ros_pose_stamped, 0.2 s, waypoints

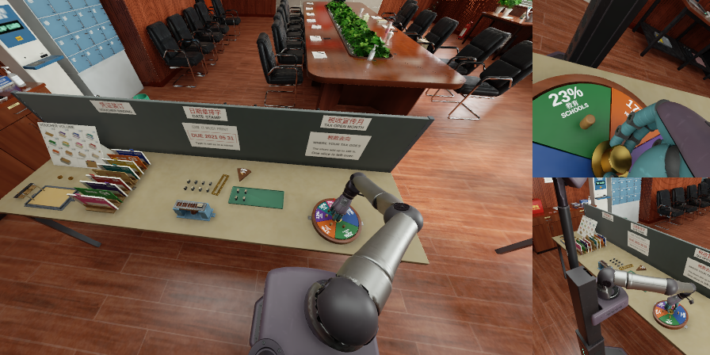R 521 -169 853, 0 0 -100, -84 54 0, 26, tips 15 27 124, 24 67 126, 6 68 125, -10 40 65, -21 40 59. Base. Head 8 51. Camera 18 163 1756, 62 9 -78, 14 -99 0
pose: {position: {x: 0.5210, y: -0.1691, z: 0.8527}, orientation: {x: -0.481, y: 0.877, z: -0.001, w: 0.000}}
gripper: {position: 0.0259}
thumb: {thumb_x: 0.0152, thumb_y: 0.0267, thumb_z: 0.1243}
index: {index_x: 0.0240, index_y: 0.0673, index_z: 0.1257}
middle: {middle_x: 0.0060, middle_y: 0.0679, middle_z: 0.1250}
ring: {ring_x: -0.0097, ring_y: 0.0399, ring_z: 0.0652}
little: {little_x: -0.0212, little_y: 0.0395, little_z: 0.0589}
base: {forward: 0.0000, left: 0.0000, turn_left: 0.000}
head: {pan: 0.139, tilt: 0.890}

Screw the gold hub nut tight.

pose: {position: {x: 0.5209, y: -0.1686, z: 0.8530}, orientation: {x: -0.407, y: 0.914, z: -0.001, w: 0.000}}
gripper: {position: 0.0102}
thumb: {thumb_x: 0.0160, thumb_y: 0.0391, thumb_z: 0.1205}
index: {index_x: 0.0230, index_y: 0.0583, index_z: 0.1237}
middle: {middle_x: 0.0060, middle_y: 0.0620, middle_z: 0.1224}
ring: {ring_x: -0.0097, ring_y: 0.0399, ring_z: 0.0622}
little: {little_x: -0.0202, little_y: 0.0395, little_z: 0.0559}
head: {pan: 0.137, tilt: 0.890}
